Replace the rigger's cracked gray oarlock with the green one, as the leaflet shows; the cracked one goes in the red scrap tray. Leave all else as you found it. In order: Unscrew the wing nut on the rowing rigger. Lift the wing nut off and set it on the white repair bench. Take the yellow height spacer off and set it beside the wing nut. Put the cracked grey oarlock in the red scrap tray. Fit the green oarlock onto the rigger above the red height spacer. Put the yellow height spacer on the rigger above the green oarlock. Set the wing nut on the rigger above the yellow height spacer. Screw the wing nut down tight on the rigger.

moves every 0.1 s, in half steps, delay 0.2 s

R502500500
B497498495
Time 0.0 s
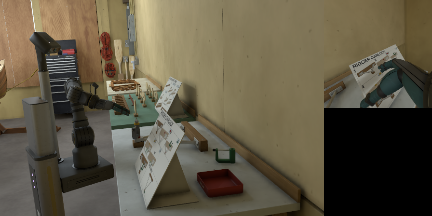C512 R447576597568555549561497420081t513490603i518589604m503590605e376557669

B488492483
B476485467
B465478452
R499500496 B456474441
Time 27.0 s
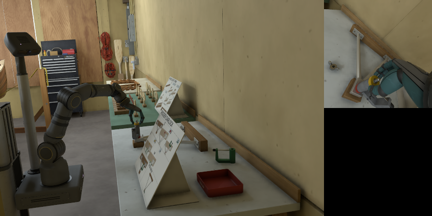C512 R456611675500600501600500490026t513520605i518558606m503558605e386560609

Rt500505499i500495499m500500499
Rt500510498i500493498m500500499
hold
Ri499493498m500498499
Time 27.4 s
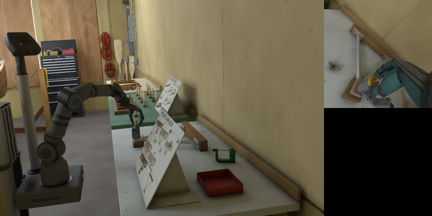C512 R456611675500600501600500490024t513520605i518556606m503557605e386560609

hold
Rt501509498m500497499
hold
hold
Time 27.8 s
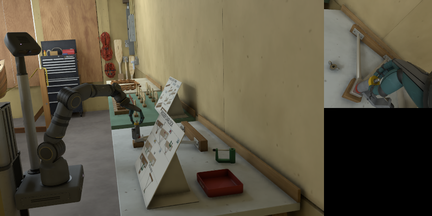C512 R456611675500600501600500490024t512520604i518556606m503557605e386560609

R501482497
R502462499t501510498i500492498
R498440501
R495430508
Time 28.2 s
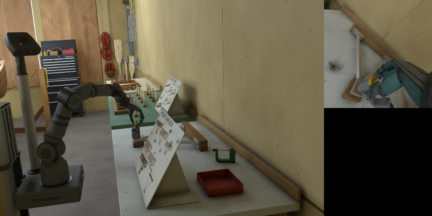C512 R456610675500600501600500490023t513521604i518556606m503557605e386560609

R484436527
R472452549
R457480570t501511498
R450508581i499492498
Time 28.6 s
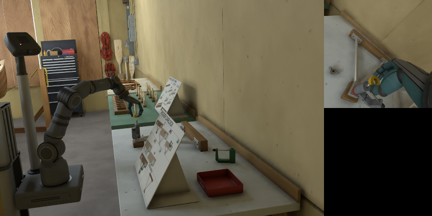C512 R454600678500600501600500490023t513521604i518556606m503557605e386560610

R453546579
R458580569m501497499e525520536
R468610554i499491498e529520527
R475630539e530522521
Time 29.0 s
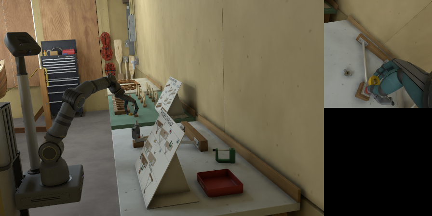C512 R446604692500600500600500490023t513521605i518556606m503557605e390564619

R484640527
R489642516
R493628507
R497606502t502512497
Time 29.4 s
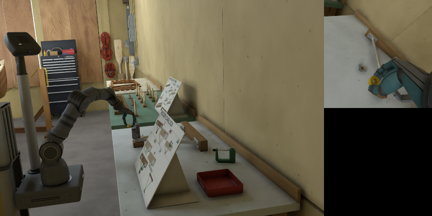C512 R443622697500600500600500490023t513520605i518556606m504557605e393566621

R499580498
R499554498t501509498i500493498m500498500
R501530497t500503500i500498500m500499500
Rt499499500i500501500m500501500
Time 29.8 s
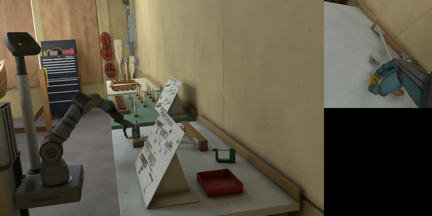C512 R442640698500600500600500490023t513521605i518556606m504557605e397570624

R502502499t500499500m500501500
Rt500498500i500502500m500502500
Rt500498500i500502500m500503500
Rt500495500i500507500m500506500
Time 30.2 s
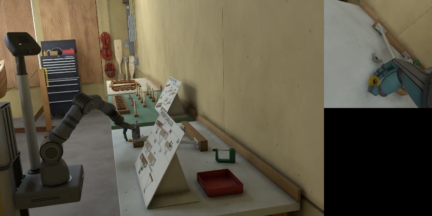C512 R442642698500600501600500490027t513518605i518558606m504558605e398570625

Rt500492499i500510499m500509500
Ri500508499m500507500
Rt500496500
Rt500499500i500501500
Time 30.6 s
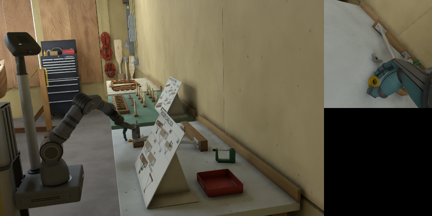C512 R442642698500600501600500490040t513513605i518565606m504565605e398570625

R501492497
R501474497e498496494
R501448497502502499500e492490491
R501418497502508496500e482484490
R501392494506514494500e472478489
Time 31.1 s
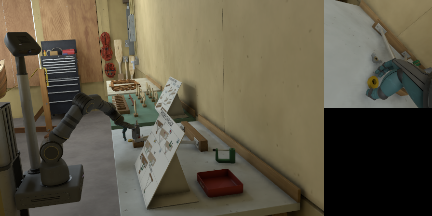C512 R442640698500600500600500490044t512511604i518568605m503568605e397570624

R505376490506518491500e468474490
R508368483508520490500e466474488
R512366474508522490500
R518372465509522492500
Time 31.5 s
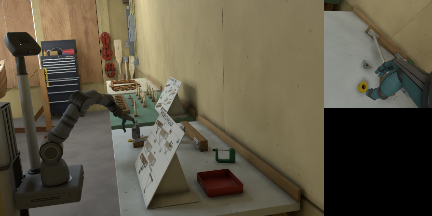C512 R443626697503600503599498484044t512511604i518568605m503568605e394567623

R526386451507520493500
R534406438507520493500
R542430424507518493500
R547458418507518493500
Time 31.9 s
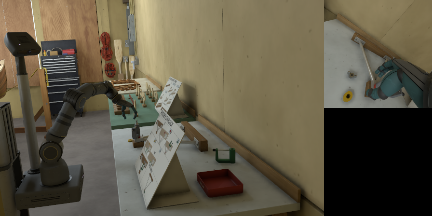C512 R446603691509599507596494471044t512511604i518568605m503568605e387562619

R543494423506516494500
R537526434506514494500
R524558456505512497500e487492480
R514578474505510497500e499498487
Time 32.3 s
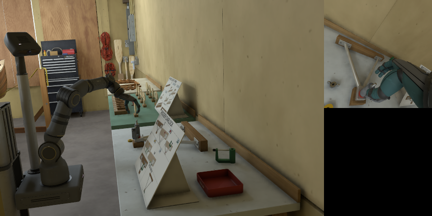C512 R453597679513599510592491462044t512511604i518568605m503568605e382559614

R507586489
R503582493t500504500i500496500m500496500
R501570497i500498500m500499500
R499554498t500501500i500499500
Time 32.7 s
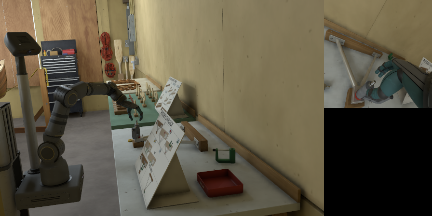C512 R455609675516598511590491457044t512511604i518568605m503568605e382559612

R500534500t500502500i500499500m500499500
R501516497t500506499i500495499m500497499
Rt501500500i500499500m499500500
Rt500504500i500497500m500499500
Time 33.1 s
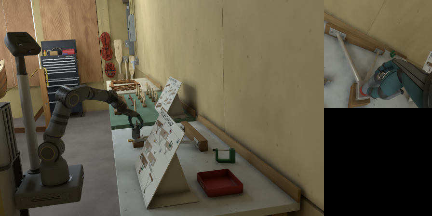C512 R455617675516598512590491457040t513514604i518566605m504566605e383559612

Rt500501500i500498500m500498500
Rt500504500i500495500m500496500
Rt500504500i500495500m500496500
Ri500496500m500496500
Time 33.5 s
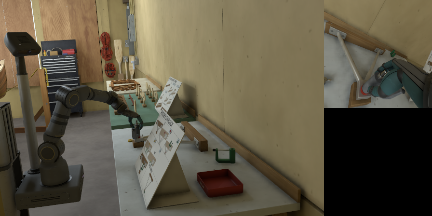C512 R455618675516598512590491457031t513518604i518561605m503563605e383559612

Rt500503500i500495500m500496500
Rt500503500i499500500m500496500
Rt500499500i500501500m500496500
Rm500496500
